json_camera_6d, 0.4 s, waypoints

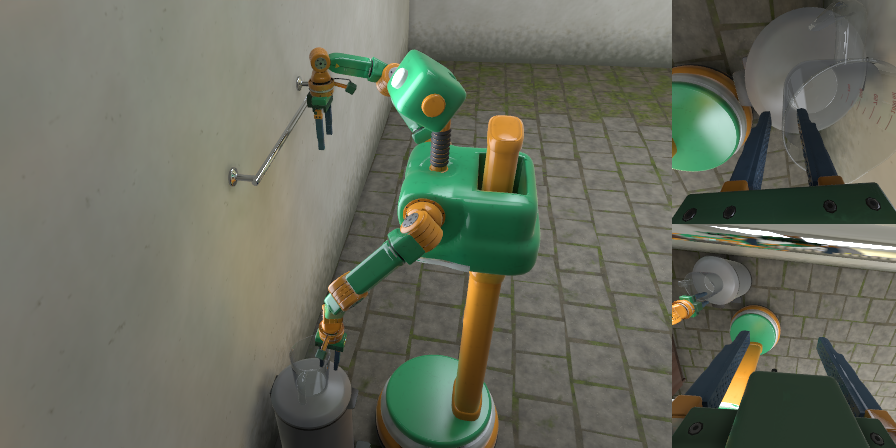R -30 -247 1530, 5 79 61, 23 -60 76, 80. L -20 410 1560, -5 76 65, -97 -19 15, 30. Camera 1770, -6 -79 -61
{"right": {"position": [-0.030, -0.247, 1.530], "rotation": [-0.972, -0.098, 0.215, 0.229, -0.602, 0.765], "gripper": 0.080}, "left": {"position": [-0.020, 0.410, 1.560], "rotation": [-0.233, 0.624, -0.746, -0.971, -0.187, 0.148], "gripper": 0.030}}

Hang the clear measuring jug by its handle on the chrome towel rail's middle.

{"right": {"position": [-0.030, -0.247, 1.529], "rotation": [-0.972, -0.098, 0.214, 0.229, -0.602, 0.765], "gripper": 0.080}, "left": {"position": [-0.020, 0.410, 1.560], "rotation": [-0.233, 0.624, -0.746, -0.971, -0.185, 0.149], "gripper": 0.000}}
